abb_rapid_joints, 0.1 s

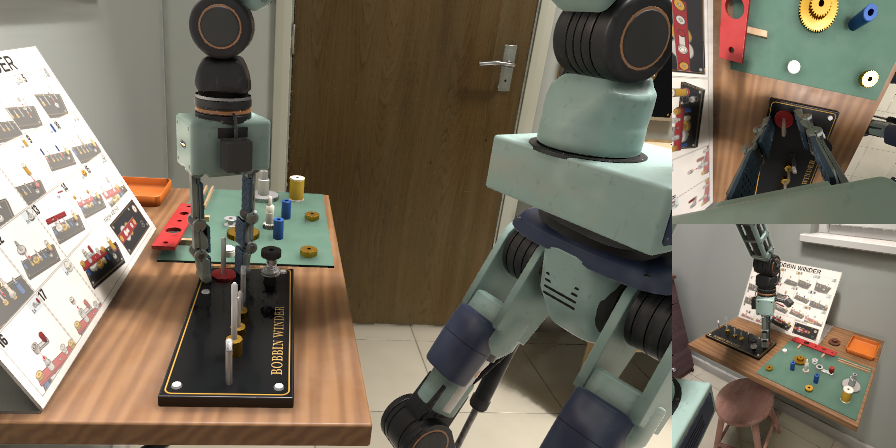R joints 11 41 -7 106 9 34 -116, 492 -134 835, 0 0 -100, -100 -5 0, 38. Torso joints 360. Base. Camera 689 492 1137, -46 -81 -35, -88 47 7
MoveAbsJ [10.6,40.6,-7.2,105.9,8.5,34.2,-116.2], vmax, fine, tool0;
g_MoveTo 37.9;
Set_torso [359.8];
Set_base [0.0,0.0,0.0];

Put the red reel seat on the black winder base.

MoveAbsJ [10.6,40.6,-7.2,105.9,8.5,34.2,-116.3], vmax, fine, tool0;
g_MoveTo 45.4;
Set_base [0.0,0.2,0.0];
